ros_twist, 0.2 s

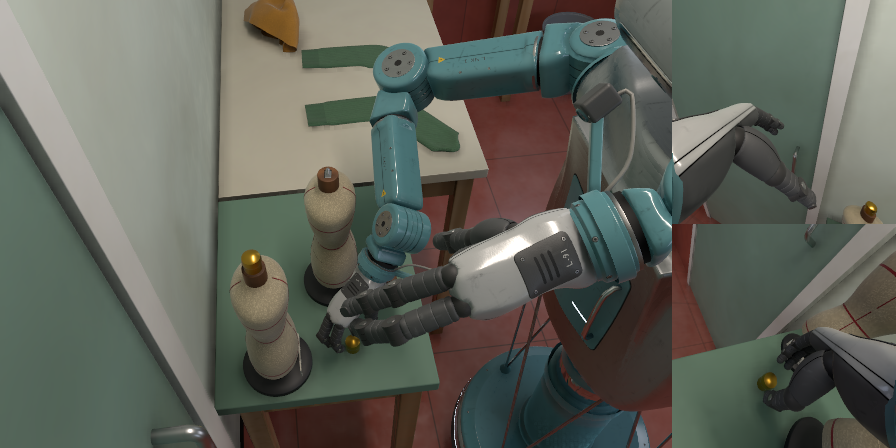R 484 -23 50, 0 0 -100, 89 45 0, 47, tips 15 16 124, 24 78 126, 7 78 125. L 463 202 558, 59 -46 -67, -74 -64 -21, 96, tips 15 12 123, 21 -106 124, 4 -106 125. Base. Camera 535 466 967, -4 -62 -78, -99 12 -4

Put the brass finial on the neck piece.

right_twist: {linear: {x: -0.001, y: -0.002, z: -0.069}, angular: {x: 0.00, y: 0.00, z: 0.00}}
right_gripper: {position: 0.046}
right_thumb: {thumb_x: 0.000, thumb_y: 0.000, thumb_z: 0.000}
right_index: {index_x: 0.000, index_y: 0.000, index_z: 0.000}
right_middle: {middle_x: 0.000, middle_y: 0.000, middle_z: 0.000}
left_twist: {linear: {x: 0.000, y: 0.000, z: 0.000}, angular: {x: 0.00, y: 0.00, z: 0.00}}
left_gripper: {position: 0.096}
left_thumb: {thumb_x: 0.000, thumb_y: 0.000, thumb_z: 0.000}
left_index: {index_x: 0.000, index_y: 0.000, index_z: 0.000}
left_middle: {middle_x: 0.000, middle_y: 0.000, middle_z: 0.000}
cmd_vel: {linear: {x: 0.000, y: 0.000}, angular: {z: 0.00}}
